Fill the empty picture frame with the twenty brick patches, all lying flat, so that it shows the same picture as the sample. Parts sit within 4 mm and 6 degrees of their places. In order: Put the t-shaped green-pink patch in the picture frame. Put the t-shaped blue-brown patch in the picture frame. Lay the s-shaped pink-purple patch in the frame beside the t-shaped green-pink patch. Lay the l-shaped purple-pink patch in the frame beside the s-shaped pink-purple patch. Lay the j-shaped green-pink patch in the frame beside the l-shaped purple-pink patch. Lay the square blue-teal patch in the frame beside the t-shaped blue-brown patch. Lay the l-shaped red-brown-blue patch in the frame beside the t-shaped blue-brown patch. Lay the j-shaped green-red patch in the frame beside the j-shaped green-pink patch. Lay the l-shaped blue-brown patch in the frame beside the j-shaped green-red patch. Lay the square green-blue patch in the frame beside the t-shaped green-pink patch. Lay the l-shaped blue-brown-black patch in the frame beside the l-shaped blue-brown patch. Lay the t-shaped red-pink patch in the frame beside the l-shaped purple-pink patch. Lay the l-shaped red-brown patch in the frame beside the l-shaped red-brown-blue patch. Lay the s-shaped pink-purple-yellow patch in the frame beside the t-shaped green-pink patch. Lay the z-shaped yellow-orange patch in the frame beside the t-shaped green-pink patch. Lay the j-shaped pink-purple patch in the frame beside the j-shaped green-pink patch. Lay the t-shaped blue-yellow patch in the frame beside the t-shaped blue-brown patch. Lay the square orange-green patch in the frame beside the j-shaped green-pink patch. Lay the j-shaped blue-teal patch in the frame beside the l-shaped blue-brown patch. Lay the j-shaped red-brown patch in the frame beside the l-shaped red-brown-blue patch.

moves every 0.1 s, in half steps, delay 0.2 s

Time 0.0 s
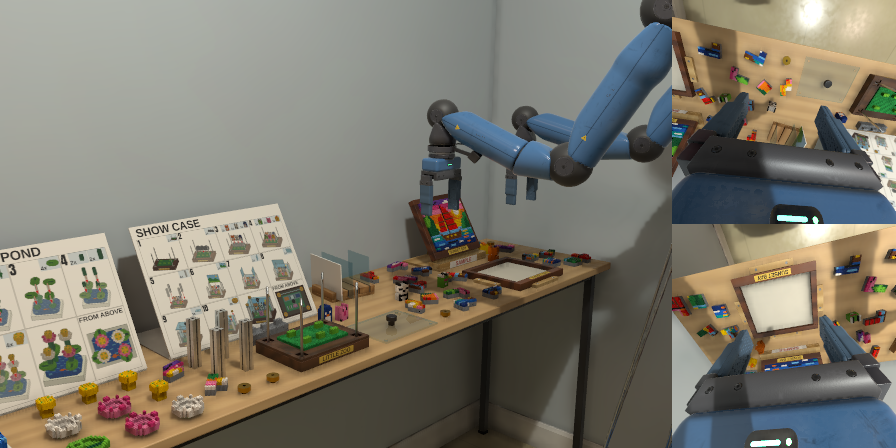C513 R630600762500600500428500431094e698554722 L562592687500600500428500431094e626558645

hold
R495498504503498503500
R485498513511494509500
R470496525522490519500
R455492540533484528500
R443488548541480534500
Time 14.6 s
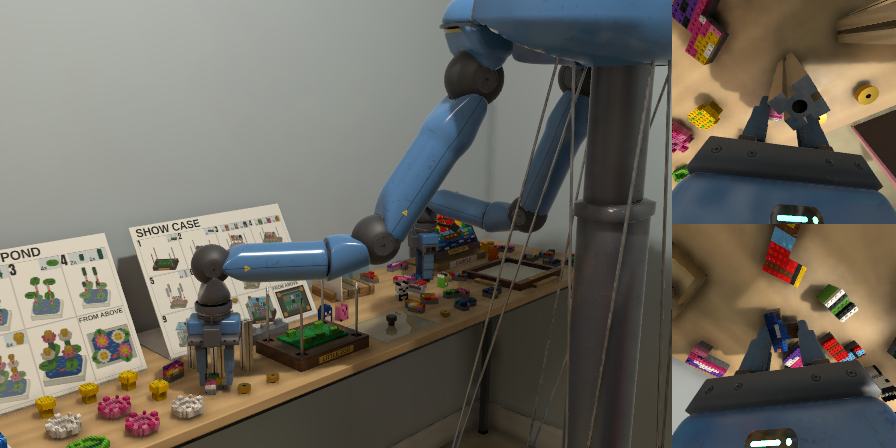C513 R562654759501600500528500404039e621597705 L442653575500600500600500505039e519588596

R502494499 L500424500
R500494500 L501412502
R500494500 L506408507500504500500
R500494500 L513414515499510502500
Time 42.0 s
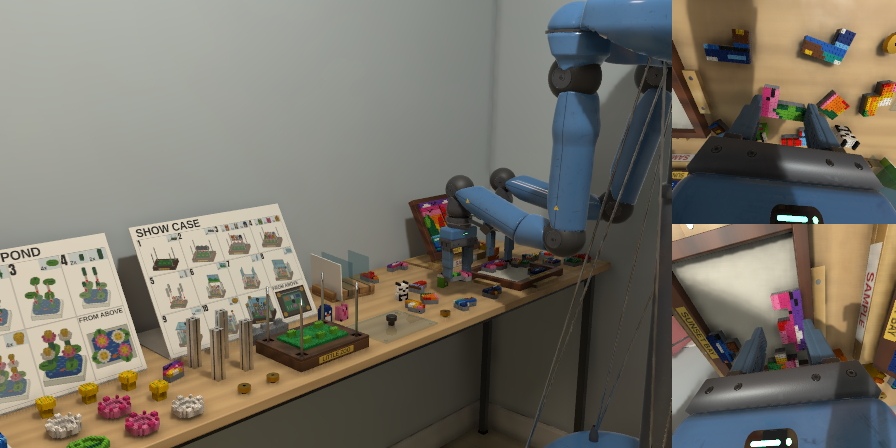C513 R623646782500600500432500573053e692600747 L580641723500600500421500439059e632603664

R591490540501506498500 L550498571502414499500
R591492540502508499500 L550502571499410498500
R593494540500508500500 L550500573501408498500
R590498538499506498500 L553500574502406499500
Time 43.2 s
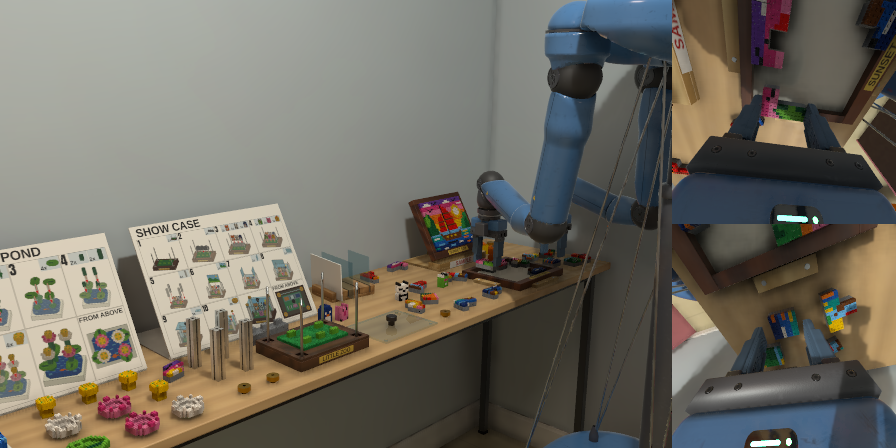C513 R666650801500600500441500580053e712602736 L608646762500600500570500428059e627600685

hold
hold
hold
R498500501 L500500500
R500504500500498500500 L500504500
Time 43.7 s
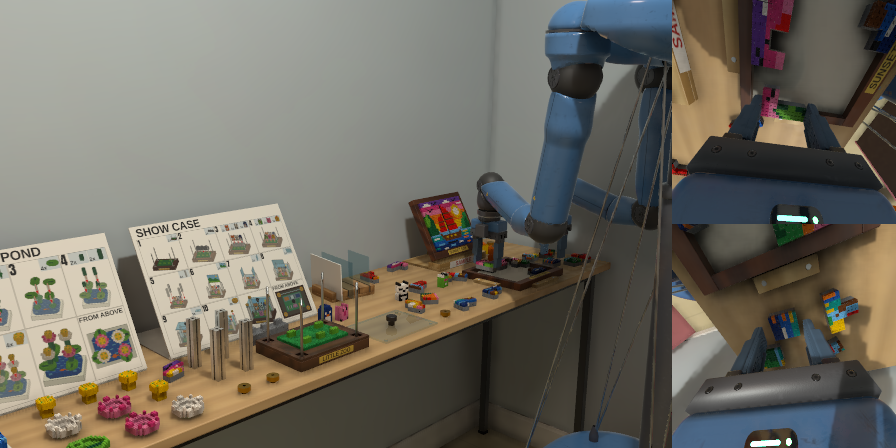C513 R666650800501600500441500580053e712602736 L608647762500600500570500428059e627600685

R500508500500496500500 L500508500
R501510502500494500500 L500508500
R501510502501492502500 L500508500
R501508502501492502500 L500510500
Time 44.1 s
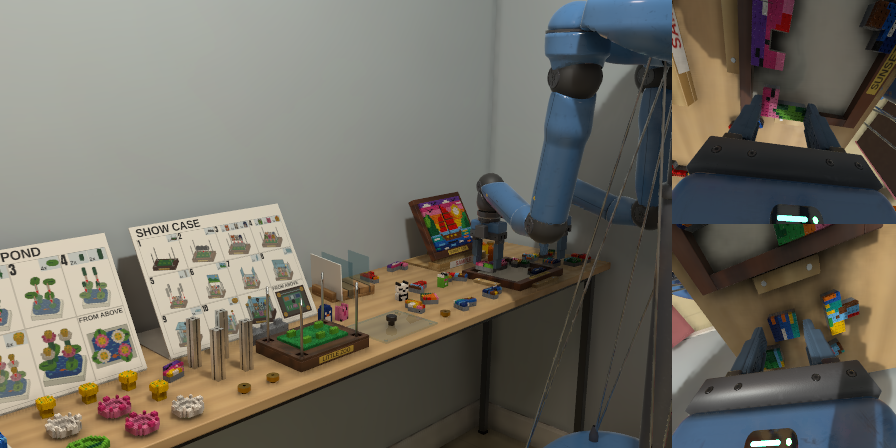C513 R666651801501600500439500580053e712602736 L608647762500600500570500428059e627600685

R500508500 L500510500
R500506500 L500510500
R499506498 L499510498
R500506500 L499510498
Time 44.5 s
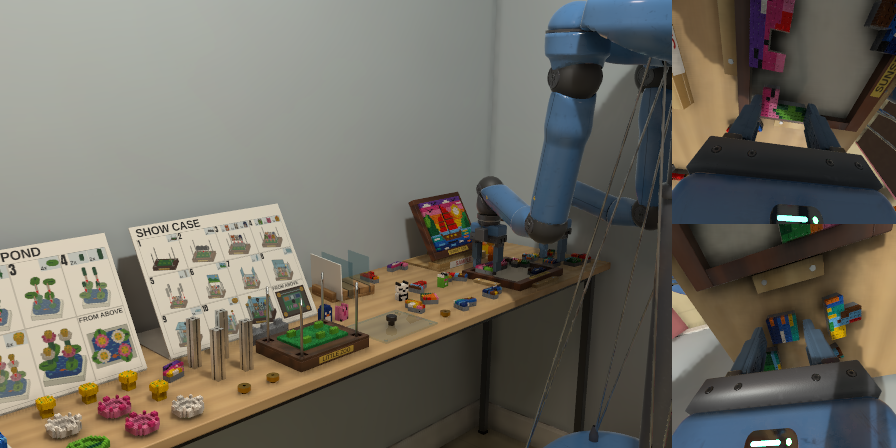C513 R666653801500600500436500576053e712602736 L608650762500600500570500428059e627600685

R500506500 L500508500
L500504500
hold
hold
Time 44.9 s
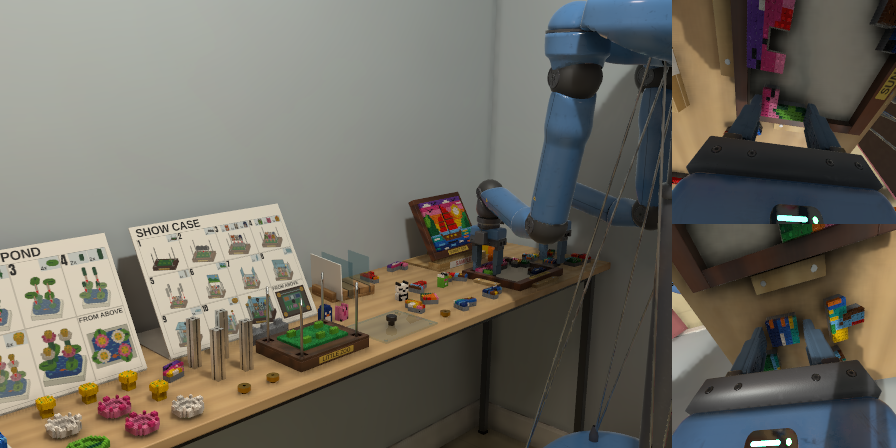C513 R666654801500600500436500576053e712602735 L608652762500600500570500428059e627600685

R500498500500500500478 L500500500500500500513
hold
hold
R500500500
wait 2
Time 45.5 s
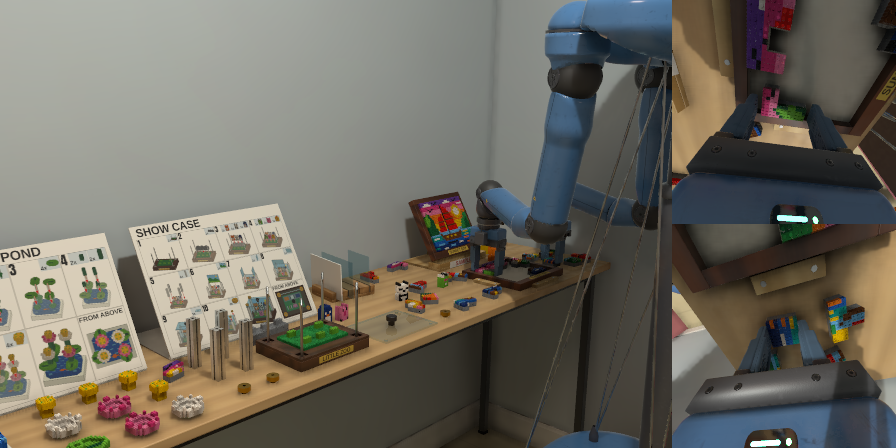C513 R666654801500600500436500576039e712602735 L608652762500600500570500428072e627600685

R500498500 L500496500
R500492500500500500490 L500490500
R500480500 L496480499500504500500
R500464500 L487468498500516500500
R499452496 L472462498500534500500
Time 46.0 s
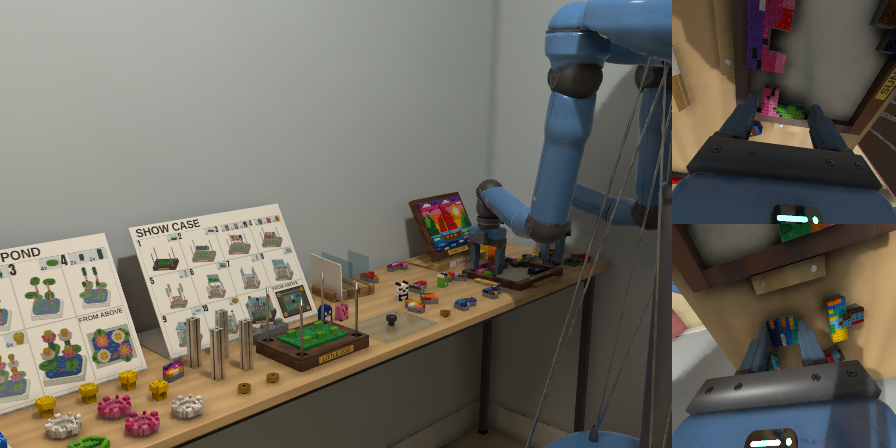C513 R666654801500600500436500576039e712602735 L608651762500600500570500428072e627600685

R495446489499498498500 L453466495500556500500
R486452473499496498500 L438474493500574500500
R474468447500496500500 L429486492500584500500
R464486427500494500500 L429498492500584500500
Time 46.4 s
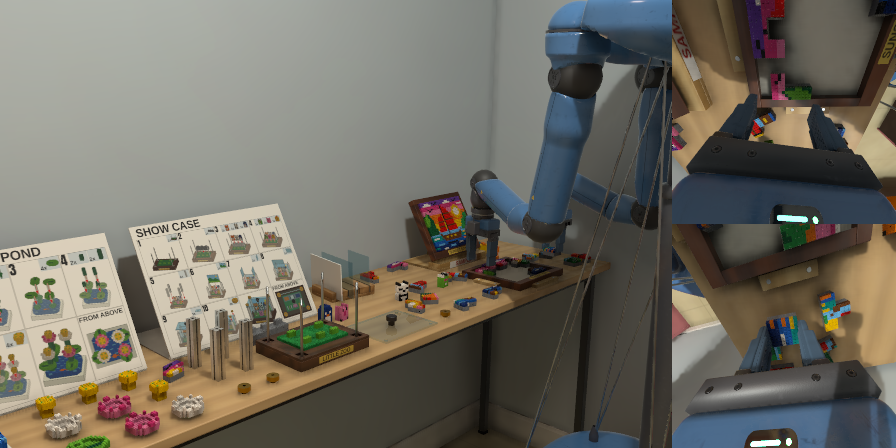C513 R666644800500600500435500576038e711602736 L601644761500600500549500413072e625599686

R459502416498492501500 L436508494500576500500
R462518419498492501500 L452518493500558500500
R468530434498494501500 L472528496500534500500
R476532455498496501500 L487530500500516500500
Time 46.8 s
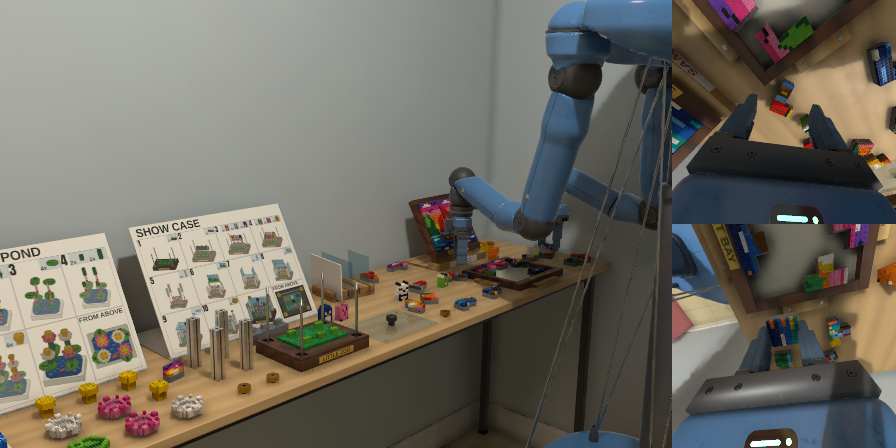C513 R658640785501600501432500573038e716602733 L586643760500600500489500401072e620598689

R488524479 L496524501
R498514492 L500514500
L502506499
hold
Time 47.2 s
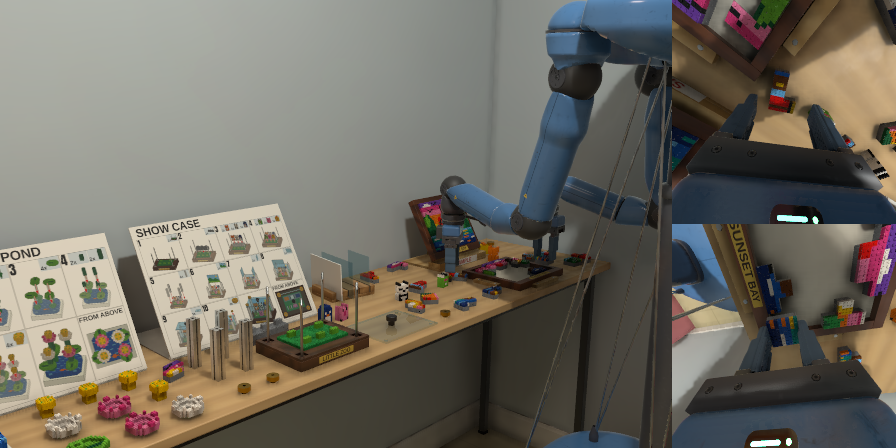C513 R653646775501600500429500571038e719602733 L582649759501600500472500404072e619598689

hold
hold
hold
R500502500 L498500501500502500481
R501506502 L498502501500504500500
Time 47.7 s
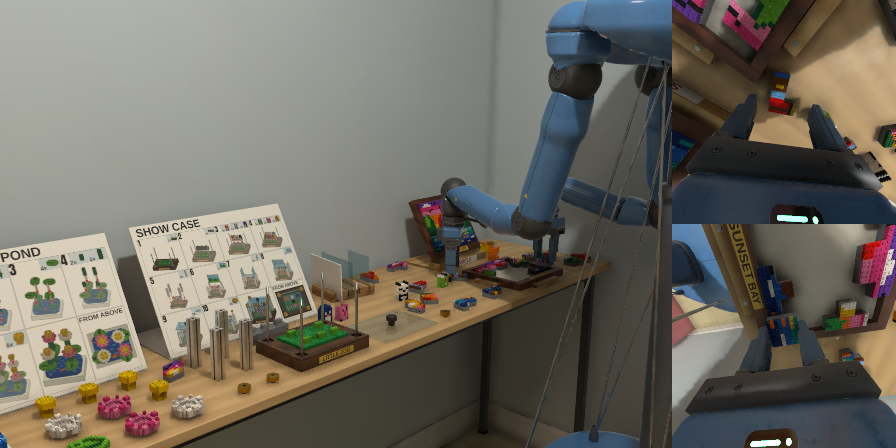C513 R653647775500600500429500571038e719602732 L582650759501600500473500404072e619598689

R501508502 L499504502500506500500
R501510502 L497504503
R500510500 L497504503501504502500
R500510500 L498506501
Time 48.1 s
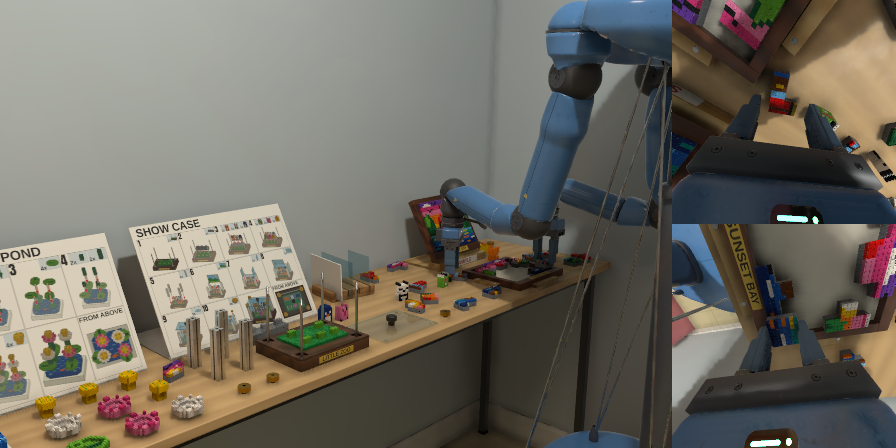C513 R653648775501600500429501571038e719602732 L582651760501600500469500405055e619598689

R500510500 L500510500500502500500
R500510500 L500510500
R502514499501502502500 L500510500
R500510500 L500510500
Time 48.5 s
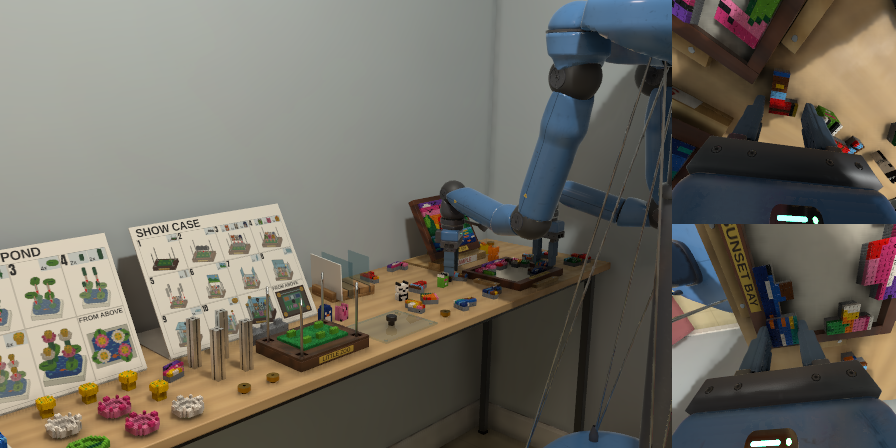C513 R653650775501600500429501571038e720602732 L581653760500600500468500405053e619598689

R500506500 L502508499
L502504499
hold
hold
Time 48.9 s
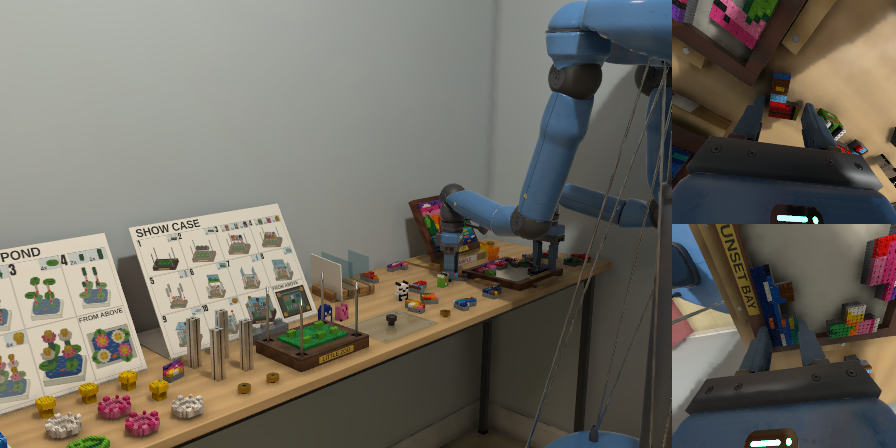C513 R653652775500600500430500571038e720602732 L582654760500600500468500405053e619598689

R500500500499500498514 L500500500500500500478
hold
hold
hold
hold
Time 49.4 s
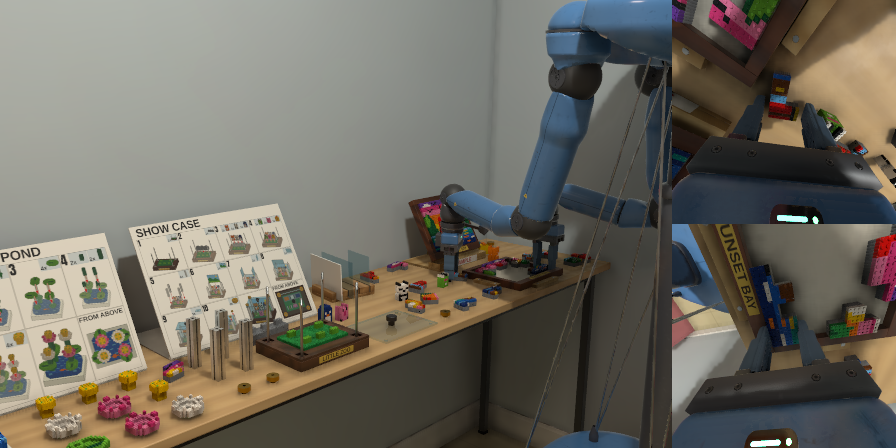C513 R653652775501600500430501571038e720602732 L582655760500600500468500405053e619598689

hold
R500498500 L500498500
R500494500 L500494500
R500486500 L500486500
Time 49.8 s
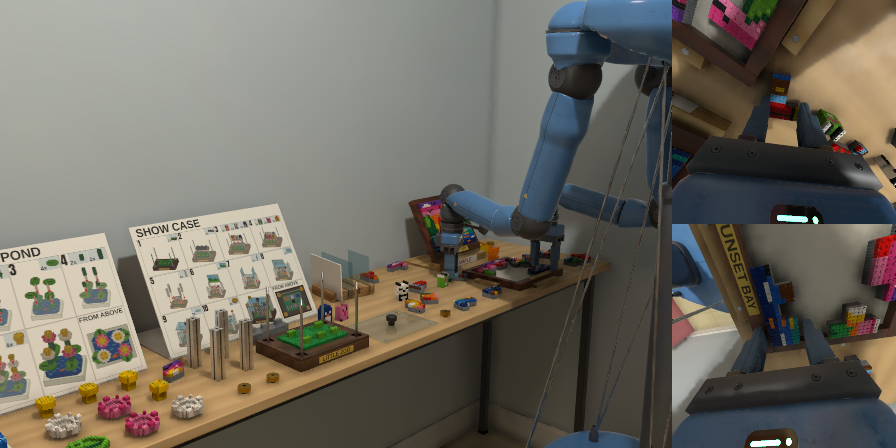C513 R653652775501600500430501571052e720602732 L582655760500600500468500405039e619598689

R503476510500498500500 L500470500
R509466524500494500500 L501452502
R517464551500490500500 L513444502500504500500
R525468578500484500500 L531444506498508501500
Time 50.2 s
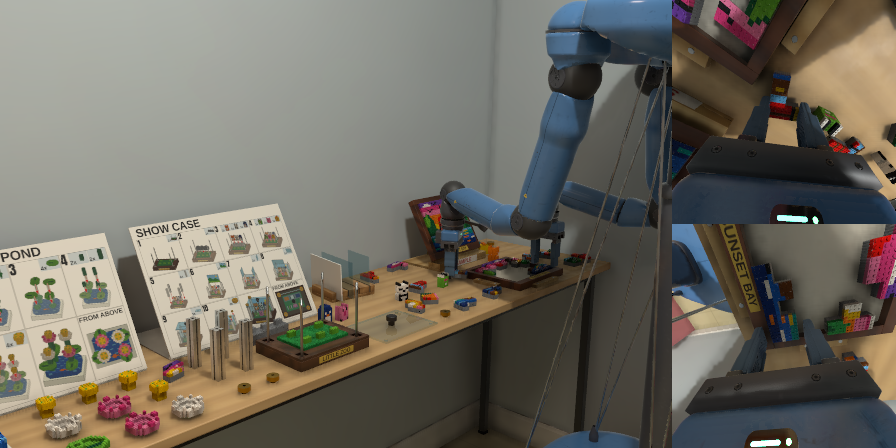C513 R653649776501600500429501571052e719602732 L581651760500600500468500405039e619598689

R530480595500478500500 L559462510498516501500
R534492603500476500500 L588482516499524498500
R535496606502476499500 L606500519499528498500
R535498606502476499500 L611508522500530500500
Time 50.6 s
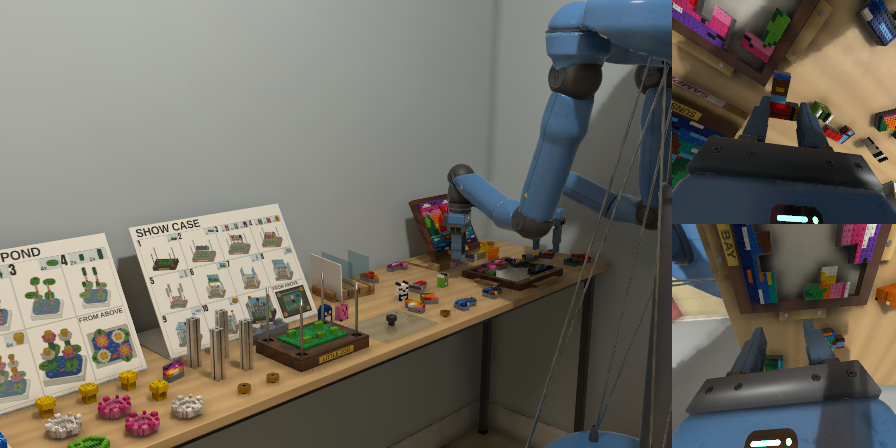C513 R659642791500600499421500562052e712602736 L589640761499600500461500408039e621598690

R531504599502478499500 L612514521500530500500
R528512590502480499500 L612516519499530498500
R520522563501486498500 L596518516499526498500
R510532533501492498500 L577520513501522498500
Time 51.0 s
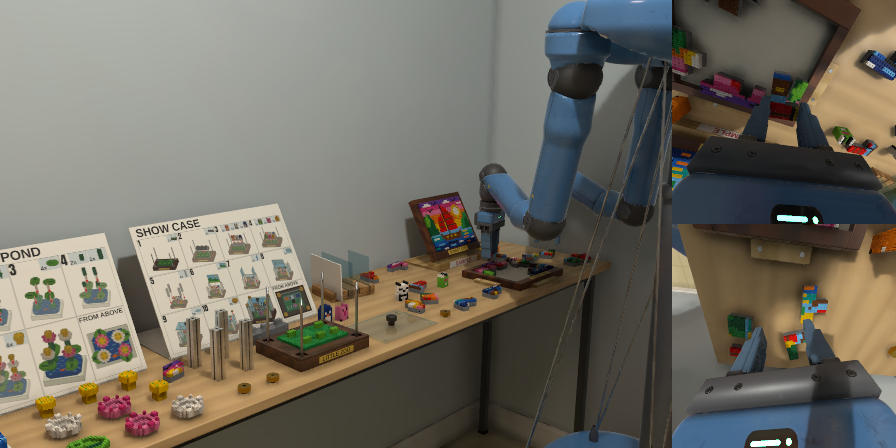C513 R666642814500600500412500547052e705602747 L613641766499600500442499419039e627599689

R504530513502496499500 L546520509501514498500
R501520504 L520516505
L506508500
R499502498 L500502500500500500500
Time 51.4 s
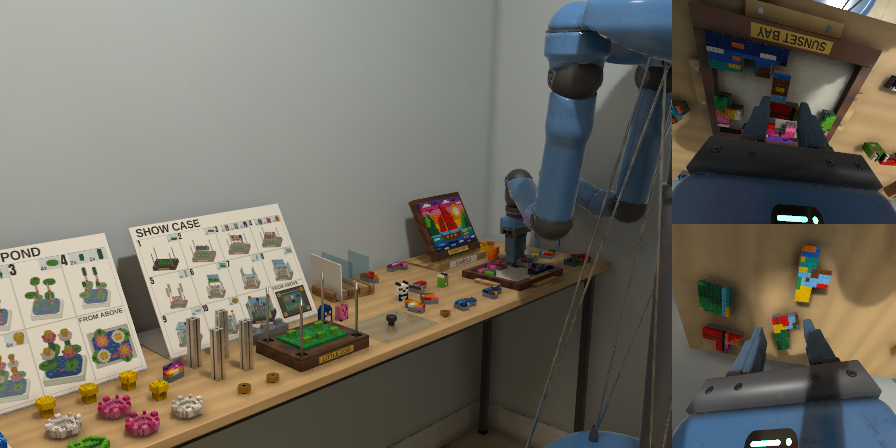C513 R669648824501600500408500540052e703601752 L630646769500600500429500430039e631599690

L500500500
R500500500 L500500500
hold
hold
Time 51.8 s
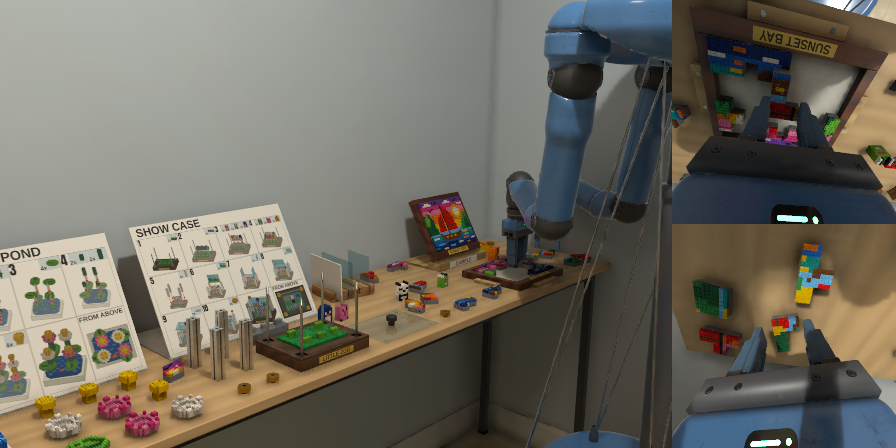C513 R669650824501600500408500540052e703601752 L631647769500600500429500430039e632599690

hold
R498502501500502500500 L500502500
R499506502500506500500 L500506500
R499506504500506500500 L500510500
R499506504500506500500 L500510500
R499506502500506500500 L500510500
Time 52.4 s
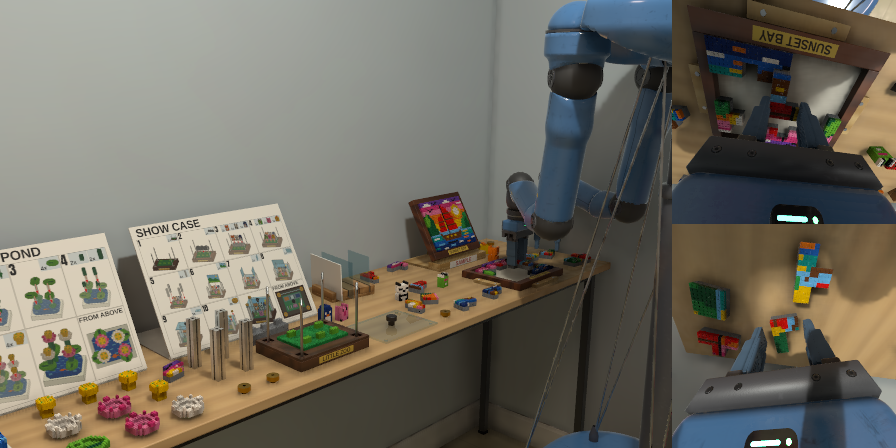C513 R669650824501600500410500543052e703601752 L631648769500600500429500430039e632599690

R500506500 L502510499
R500508500 L502510499
R500510500 L500510500
R500510500 L499510498
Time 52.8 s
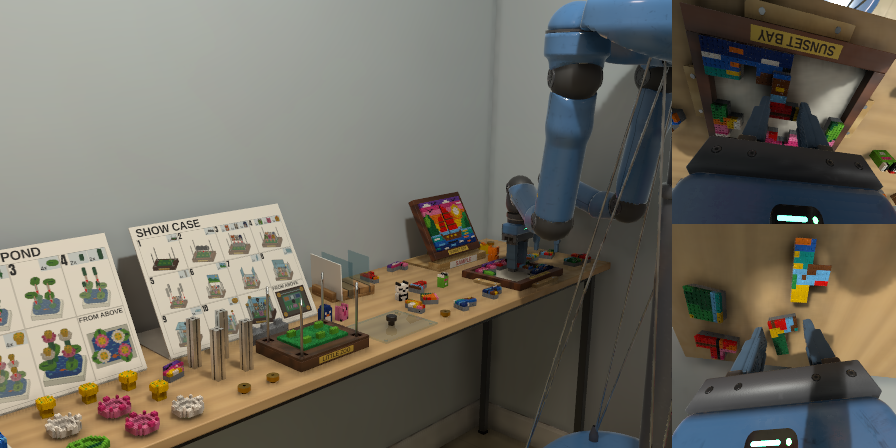C513 R669652825501600500411500545052e703601753 L631650769500600500429500430039e632599689

R500510500 L501510498
R500508500 L502506499
L500502500
hold
